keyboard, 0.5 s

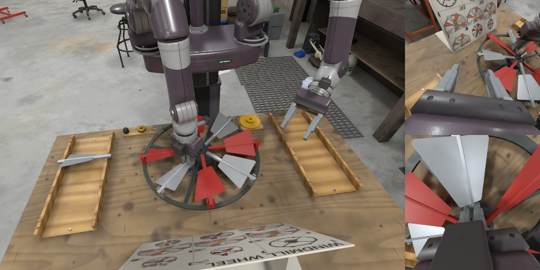R -58 594 461, 0 100 0, -80 0 60, 11. L 274 475 484, -52 62 -59, -75 0 66, 62. Base. Camera 672, -1 71 70, 100 2 0

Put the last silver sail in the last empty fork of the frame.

R> a1 r2 z17
